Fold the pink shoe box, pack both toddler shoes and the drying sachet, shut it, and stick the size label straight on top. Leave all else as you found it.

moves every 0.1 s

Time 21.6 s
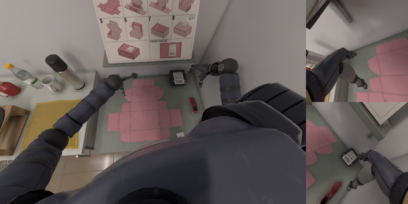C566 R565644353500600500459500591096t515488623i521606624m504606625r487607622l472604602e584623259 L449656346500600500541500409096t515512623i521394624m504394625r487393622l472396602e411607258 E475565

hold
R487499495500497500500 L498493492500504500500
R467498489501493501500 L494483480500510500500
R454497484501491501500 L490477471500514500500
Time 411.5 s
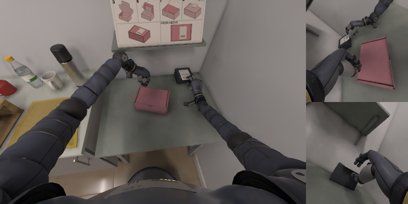C555 R565649403483540590495409540025t515528624i523568625m506568625r490540565l479539559e586616280 L487631375500600500405499468000t515458624i523449625m506450625r490459561l478459555e426591302 E497554

R498507520t500505499i500497500m500497499r500500499l500500499
R499504516t500497501i500500501m500501501r500500501l500500501
R499502509
Rr500500501
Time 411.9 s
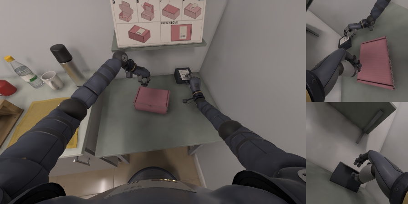C555 R565650408482541590495409540026t515526624i523568626m506568625r490540565l478539559e579611290 L487631375500600500405499468000t515458624i523449625m506450625r490459561l478459555e427591302 E497554

hold
Rt500504500i500495500m500495500
Rt500505500i500494500
Rt500505500i500494500m500494500
Rt500505500i500494500m500494500
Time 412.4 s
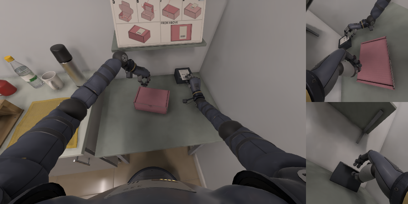C555 R565650408482541589495409541018t515530624i523563626m506563626r490540566l478539559e579611290 L487631375500600500405499468000t515458624i523449625m506450625r490459561l478459555e426591302 E497554

Rt500504500i500494500m500494500
Rt500504500i500494500m500494500
Rt500505500i500493500m500494500
Rt499505500i500493500m500494500
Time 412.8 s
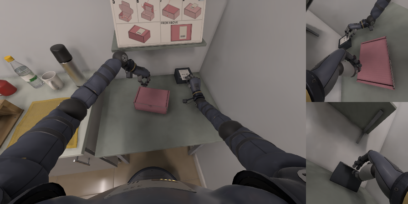C555 R565650408482541589495409541007t516534625i523556626m506556626r490540566l478539559e579611290 L487631375500600500405499468000t515458624i523449625m506450625r490459561l478459555e426591302 E497554

Rt499505500m500495499
Rt500505500i500498499m500499499
Rt500504498i499495498m500497498
Rt501509496i498493497m500494497r500500498l501500499
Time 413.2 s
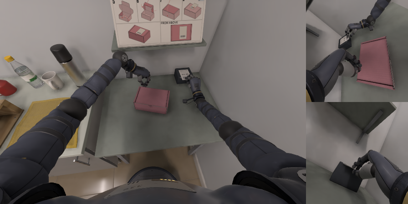C555 R565650408482541590495409541000t515538625i524553626m506554626r490540566l478539559e579611289 L487631375500600500405499468000t515458624i523449625m506450625r490459561l478459555e426591302 E497554

Rt501514494i498490496m499491496r500500497l501500497
R500501500r500500497
Rr500500497l501500497
Ri497492497r500500497
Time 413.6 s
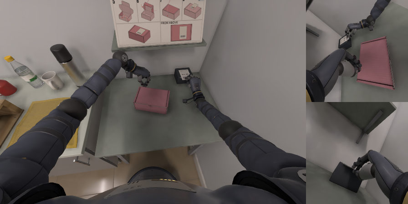C555 R565649408482541590495409540000t515539624i525551625m506552625r490540562l479539556e579611290 L487631375500600500405499468000t515458624i523449625m506450625r490459561l478459555e427591302 E497554

Rr500500497l500500498
Rr500500497l500500498
Rl500500498
hold
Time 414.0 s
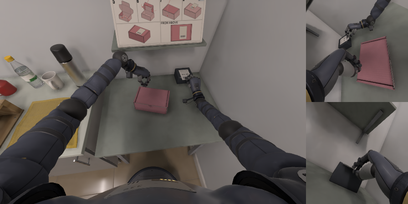C555 R565649408482540590495409540000t515539624i524551626m506552625r490540559l479539553e578611290 L487631375500600500405499468000t515458624i523449625m506450625r490459561l478459555e427591302 E497554

Rr500501498l500501498
hold
hold
Rr499501499l500501499
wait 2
R501499493i498491497m500493497r500502499l500501500
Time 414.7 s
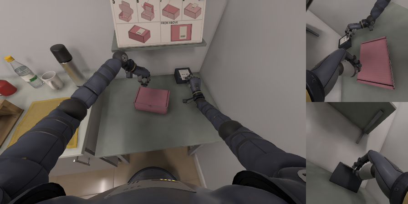C555 R565649408482540590495409540000t515539624i524551626m506552625r490541556l478541551e579611290 L487631375500600500405499468000t515458624i523449625m506450625r490459561l478459555e427591302 E497554

R502495486
R503494480
R503490480
R503488478
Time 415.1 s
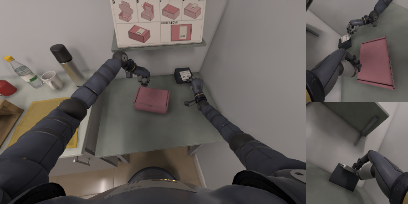C555 R566646399482541589495409541000t515540624i525549625m506552626r490543556l478542551e588616278 L487631375500600500405499468000t515458624i523449625m506450625r490459561l478459555e426591302 E497554

R503486475
R502485474
R499484474i497494498m499493496
R494483474501500500500e510506470
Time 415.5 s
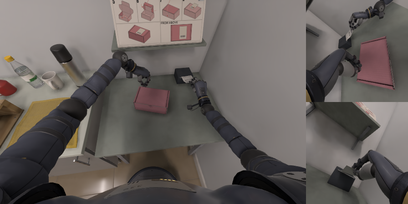C555 R566640389482541589495409541000t515540624i524549625m506551625r490543556l478542551e595619264 L487631375500600500405499468000t515458624i523449625m506450625r490459561l478459555e426591302 E497554

R487482474
R479482474501501500500
R472485475502503500500
R465490477503505500500
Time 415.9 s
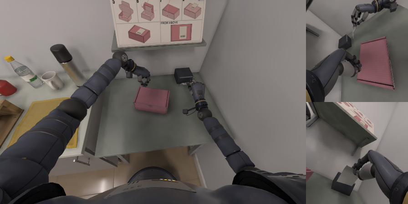C555 R556631376485539591496408539000t514540624i523549625m506551625r490543556l478542551e590626250 L487631375499600500405499468000t515458624i523449625m506450625r490459561l478459555e426591302 E497554

R459494479504506501500
R456496481504507501500
R459496482504507500500
R474498489502505500500
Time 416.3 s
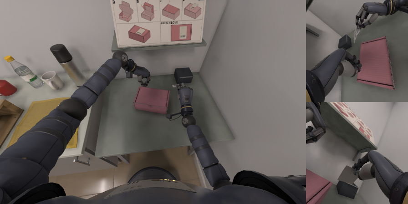C555 R539629368494534594501406535000t514540624i523549625m506551625r490543556l478542551e567634240 L487631375500600500405499468000t515458624i523449625m506450625r490459561l478459555e427591302 E497554

hold
hold
hold
hold
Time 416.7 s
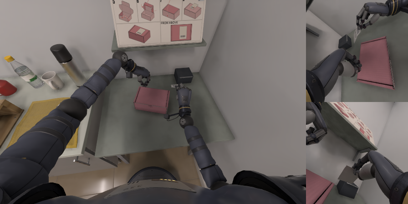C555 R538629368495534594501406534000t514540624i523549625m506551625r490543556l478542551e564634239 L487631376500600500405499468000t515458624i523449625m506450625r490459561l478459555e426591302 E497554

hold
hold
R499501501
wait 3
Re509499503
Re519497506
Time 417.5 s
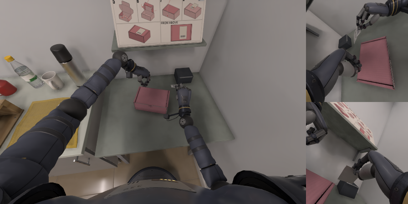C555 R538629368495534594501406534000t514540624i523549625m506551625r490543556l478542551e566634239 L487631376500600500405500468000t515458624i523449625m506450625r490459561l478459555e427591302 E497554

Re524496509
Re526494511
R500500501e528493513
Re530491516
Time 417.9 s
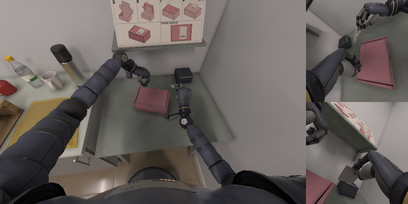C555 R538629368495534594501406534000t514540624i523549625m506551625r490543556l478542551e577631244 L487631376500600500405500468000t515458624i523449625m506450625r490459561l478459555e427591302 E497554

Re530488518
Rt502513496i499495498e529486520
Re528484522
Re526483524
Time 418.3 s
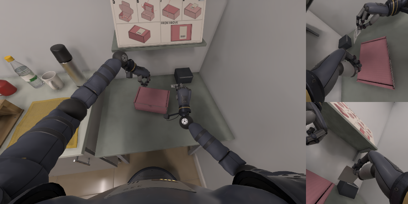C555 R538629368495534594501406534000t514539624i523549625m506551625r490543556l478542551e590626253 L487631376500600500405500468000t515458624i523449625m506450625r490459561l478459555e427591302 E497554

Re523482524
Re515487516
hold
hold
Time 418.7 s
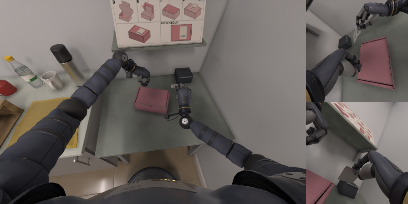C555 R538629368495534594501406534000t514539624i524549625m506551625r490543556l478542551e597620259 L487631375500600500405499468000t515458624i523449625m506450625r490459561l478459555e427591302 E497554

R497501499
R482500494502502500500
R465500488504504499500t502514495i499497499
R457499486505505499500
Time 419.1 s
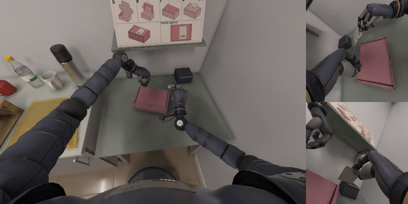C555 R530629365498532595501405532000t514539624i524549625m506551625r490543556l478542551e590624259 L487631375499600500405499468000t515458624i523449625m506450625r490459561l478459555e426591302 E497554

R457499486505505500500e463514501
R457500485505505500500e462512502
R458499486505505499500e461510501
R462501487504504499500e464508501
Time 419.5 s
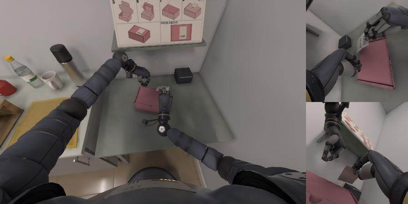C555 R511629359506524597503403524000t514540624i524549625m506551625r490543556l478542551e573630259 L487631375500600500405499468000t515458624i523449625m506450625r490459561l478459555e426591302 E497554

R469505489503503500500
R482511493
R492516496500501500500
R498518496498500500500
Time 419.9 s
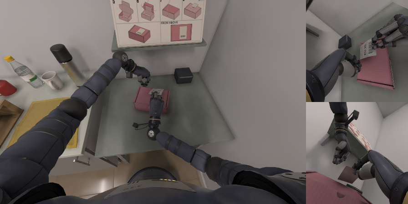C555 R503633355509521597503402521000t514540624i524549625m506551625r490543556l478542551e563631259 L487631375500600500405499468000t515458624i523449625m506450625r490459561l478459555e427591302 E497554

R499518496497500500500
R500518496497500500500
R499516496497500501500
R499514497496500501500
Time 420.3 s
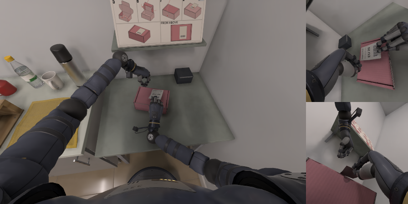C555 R502640353509525596504403525000t514540624i524549625m506551625r490543556l478542551e562632257 L487631375500600500405499468000t515458624i523449625m506450625r490459561l478459555e426591302 E497554

R499512498495500501500
R500508499
hold
hold
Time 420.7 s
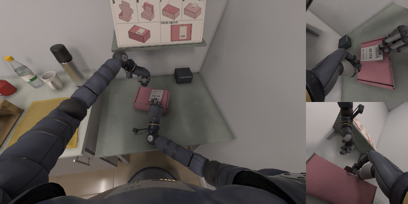C555 R502644352509530595505404529000t514540624i524549625m506551625r490543556l478542551e561632256 L487631375500600500405499468000t515458624i523449625m506450625r490459561l478459555e426591302 E497554

hold
hold
L520507499
L540513498
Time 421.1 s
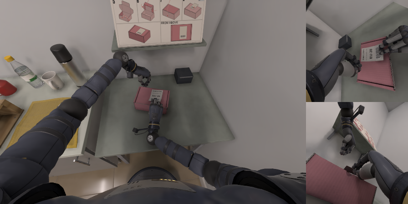C555 R502644352509530595505404529000t514540624i524549625m506551625r490543556l478542551e562632256 L490632376500600500405500468000t515458624i523449625m506450625r490459561l478459555e429591302 E497554

L546517496500500500500
L539517497
L524521497
L509523498
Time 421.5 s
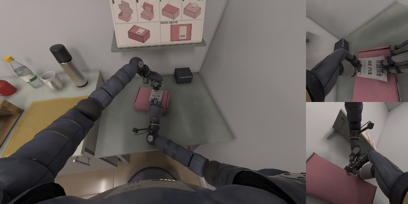C555 R502644352509530595505405529000t514540624i524549625m506551625r490543556l478542551e561632256 L506640374500600500405499468000t515458624i523449625m506450625r490459561l478459555e440593303 E497554

L501521499
L501514500
L501507500
L500504499t501491497i499504499m500504498
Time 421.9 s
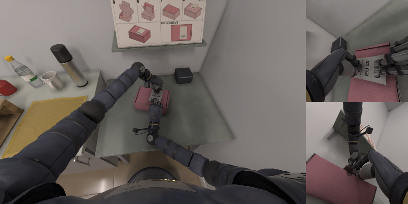C555 R502644353509529595505404529000t515540624i524550626m506551625r490543556l478542551e561632256 L507646374500600500405500468000t515459624i523450625m506450625r490459561l478459555e443595302 E497554

L499497497t503480492i498509497m500509496
L498488494t504470485i496514494m499513492r500500498l501500498
L497487487m498513492r500499497l501499498
L496494481t503473486l500499498
